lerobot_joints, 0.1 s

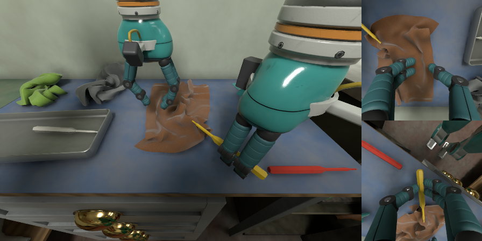R joints 71 47 -72 129 74 -90 -33, 298 -97 873, 0 0 -100, -61 79 0, 7, tips 0 -13 145, 12 10 146, -12 11 146. L joints 114 35 -118 97 110 -50 -22, 437 58 884, 1 -1 -100, 6 100 -1, 25, tips 0 22 146, 12 -20 147, -12 -20 147. Torso joints 486. Base. Head 0 43. Camera 191 0 1048, 73 0 -68, 0 -100 0
{"right_j1.pos": 71.2, "right_j2.pos": 47.5, "right_j3.pos": -72.0, "right_j4.pos": 128.9, "right_j5.pos": 73.9, "right_j6.pos": -89.7, "right_j7.pos": -33.0, "right_grip.pos": 5, "right_thumb_x.pos": 0.0, "right_thumb_y.pos": -13.5, "right_thumb_z.pos": 145.1, "right_index_x.pos": 11.5, "right_index_y.pos": 10.3, "right_index_z.pos": 146.3, "right_middle_x.pos": -11.5, "right_middle_y.pos": 10.5, "right_middle_z.pos": 146.3, "left_j1.pos": 113.8, "left_j2.pos": 35.5, "left_j3.pos": -117.8, "left_j4.pos": 97.4, "left_j5.pos": 109.7, "left_j6.pos": -49.7, "left_j7.pos": -22.0, "left_grip.pos": 20, "left_thumb_x.pos": 0.0, "left_thumb_y.pos": 21.9, "left_thumb_z.pos": 145.9, "left_index_x.pos": 11.5, "left_index_y.pos": -20.2, "left_index_z.pos": 146.7, "left_middle_x.pos": -11.5, "left_middle_y.pos": -20.4, "left_middle_z.pos": 146.5, "t1.pos": 486.2, "forward.pos": 0.0, "left.pos": 0.0, "turn_left.pos": 0.0, "pan.pos": 0.1, "tilt.pos": 42.9}

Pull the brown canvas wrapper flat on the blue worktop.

{"right_j1.pos": 69.9, "right_j2.pos": 51.3, "right_j3.pos": -70.7, "right_j4.pos": 128.7, "right_j5.pos": 74.5, "right_j6.pos": -88.9, "right_j7.pos": -31.2, "right_grip.pos": 0, "right_thumb_x.pos": 0.0, "right_thumb_y.pos": 15.4, "right_thumb_z.pos": 128.7, "right_index_x.pos": 11.5, "right_index_y.pos": -11.6, "right_index_z.pos": 135.3, "right_middle_x.pos": -11.5, "right_middle_y.pos": -12.5, "right_middle_z.pos": 135.1, "left_j1.pos": 114.0, "left_j2.pos": 37.8, "left_j3.pos": -117.1, "left_j4.pos": 100.0, "left_j5.pos": 108.1, "left_j6.pos": -50.6, "left_j7.pos": -28.1, "left_grip.pos": 20, "left_thumb_x.pos": 0.0, "left_thumb_y.pos": 21.5, "left_thumb_z.pos": 145.9, "left_index_x.pos": 11.5, "left_index_y.pos": -21.0, "left_index_z.pos": 146.7, "left_middle_x.pos": -11.5, "left_middle_y.pos": -20.4, "left_middle_z.pos": 146.5, "t1.pos": 486.2, "forward.pos": 0.0, "left.pos": 0.0, "turn_left.pos": 0.0, "pan.pos": 0.2, "tilt.pos": 42.9}
